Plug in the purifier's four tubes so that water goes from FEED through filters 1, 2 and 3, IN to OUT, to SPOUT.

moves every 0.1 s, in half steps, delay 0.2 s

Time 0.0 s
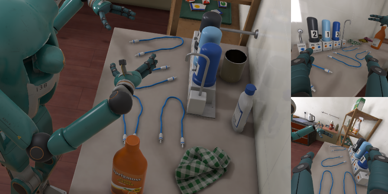C545 R512753537515517597593464492126t500425646i512574647m488574647e443786467 L497787643575509434434494425126t500575645i512426647m488426647e406816634

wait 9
R499500498 L499498498t500499500i500501500m500501500
R494500492496500500500 L498492492496504500500t500491500i500509500m500509500
R486500480489502501500 L498484483488508499500t500488500i500512500m500512500
R474500461479504499500 L498468468480514496500t500489500i500511500m500511500
R463500442470504499500 L496452451469522495500t500492500i500511500m500511500
R449498423462504499500 L494432434454532498500t500493500i500511500m500511500
R438500410455506500500 L493418427440538500500t500494500i500511500m500511500
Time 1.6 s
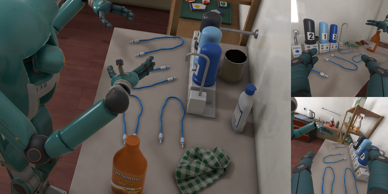C545 R509753533516525595593464494126t500425646i512574647m488574647e442784462 L497783639571503430430489429109t500564646i512438647m488438647e407816634

R434500401451508500500 L496418433433540504500t500494500i500511500m500511500
R433500399448506499500 L500424445431540509500t500494500i500511496m500511496
R431500400448506499500 L509436460431538518500t500493500i500511492m500511492
R431500400448506499500e442428428 L521446470433538526500t500492499i500513485m500513485
R432500402448506499500e427412424 L534458479435536532500t500491496i500512487m500512487
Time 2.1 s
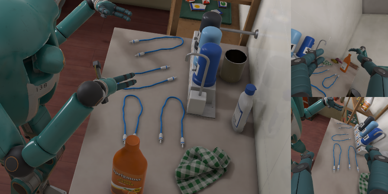C545 R493754509522561576592462504126t500425646i512574647m488574647e432771441 L495762622546462419414459470082t500554646i512455646m488455646e416820629

R432500402448508499500e411400428 L545470482438534537500t500491493i500511492m500511492
R432504402448508499500e401400439 L556484483442532546500t500491490i500510497m500510497
R431502400447508497500e393402454 L568496480447532551500t500487487i500506499m500506499
R431502400447508497500e393416468 L577508476454532556500t500489490i500505500m500505500
R431500400449508496500e393430481 L583518470458532561500t500492494i500503500m500503500
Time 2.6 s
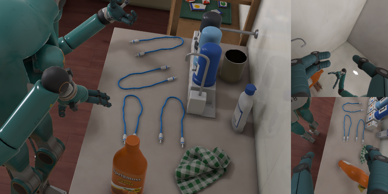C545 R474754481528588537592465515126t500425646i512574647m488574647e411748422 L504751616540432438433432531049t500540639i512473631m488473631e421822620

R433506404450508498500e387430493 L588532461463530565500t500495498
R435502407452506497500e386434504 L588538452468530567500t500495500
R442502419459506498500e400444514 L586548444475530572500t500495501e514476600
R456502437466506499500e418454518 L580554441482526573500t500494499i500502499m500502499e526458639
R472502460477504498500 L563552447491520563500t500497500i500501500m500501500
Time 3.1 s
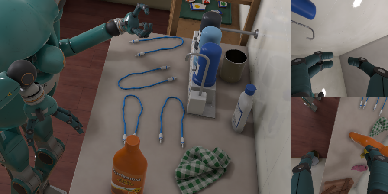C545 R456755454532594491593471523126t500425646i512574647m488574647e381728419 L527757607561440448489429570031t500526629i512479630m488479630e424821626

R486502480488500499500 L546546457495514549500t500498499i500503499m500503499
R494498487494500501500 L537538462497512544500t500500501i500499501m500499501
R496502491496502500500 L532538464499510543500
R498502496 L527540469501508542500
R497500499500500500500 L525540470501506542500e590372579
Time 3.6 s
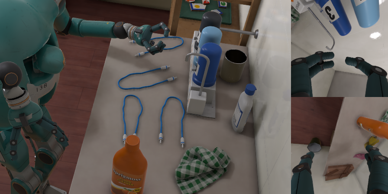C545 R448755443532591473593475526126t500425646i512574647m488574647e367719422 L544770593575471441537445574024t500521629i512480630m488480630e435806660

L525540470502506541500e587386546
L524542468505504547500e590384529
R502500499 L523550469508500556500e603362514
L520560472509496564500e608352494
L517554485510490562500
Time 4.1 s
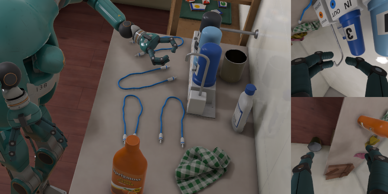C545 R448756443532590472593475526126t500425646i512574647m488574647e366719423 L550781584577502436560464571026t500522630i512479631m488479631e459774679

L513550498514486560500
L506546508513482558500
L503542519514472560500
L500540527517466561500
L494534534515458562500
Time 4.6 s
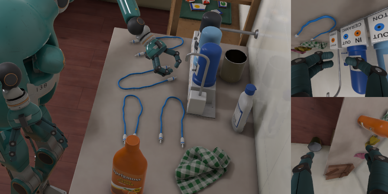C545 R448756443532590472593475526126t500425646i512574647m488574647e366719423 L554796581570545445566489575026t500522630i512479631m488479631e481743674

L489528537512450561500
L485522538511444559500
L486518536511440555500
L490522529509436551500
L496526524509436547500
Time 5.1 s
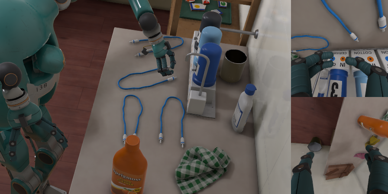C545 R448756443532590472593475526126t500425646i512574647m488574647e366719423 L552806592546586480527508596026t500522630i512479631m488479631e490739667

L503524516507444537500
L508520512506454526500
L506516508505466515500
L505510506504480507500
L504504503502492504500
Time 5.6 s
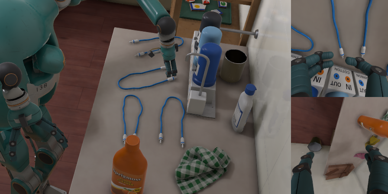C545 R448756443532590472593475526126t500425646i512574647m488574647e366719423 L551812598515599503473501596026t500522630i512479631m488479631e499746656

hold
hold
hold
L500510500
L500520500500498500500
L500536500
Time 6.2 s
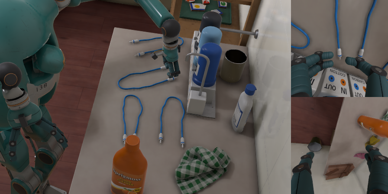C545 R448756443532590472593475526126t500425646i512574647m488574647e366719423 L552814599510599506464498593026t500522630i512479631m488479631e500747654

L502548499500498500500
L502546499
L500534500
L500524500
L500518500
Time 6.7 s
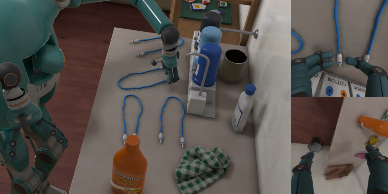C545 R448756443532590472593475526126t500425646i512574647m488574647e366719423 L552823599510599506463498593026t500522630i512479631m488479631e501752652

L500510500
hold
hold
hold
L500502500
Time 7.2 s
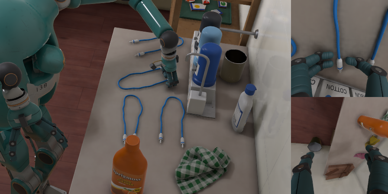C545 R448756443532590472593475526126t500425646i512574647m488574647e366719423 L552827599510599506463498593026t500522630i512479631m488479631e501754652

L502504499
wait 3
L503502501t500495500i500505501m500505500
L504500503
Lm500506500
Lt500497500i500505500m500506500
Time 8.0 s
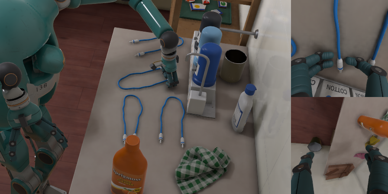C545 R448756443532590472593475526126t500425646i512574647m488574647e366719423 L553827599510599506463499593024t500521630i512480630m488480631e501754652

Lt500497500i500505500m500505500
Lt500497500i500505500m500506500
Lt500497500i500505500m500506500
Lt500501500i500505500m500501500
Lt500501499i500505500
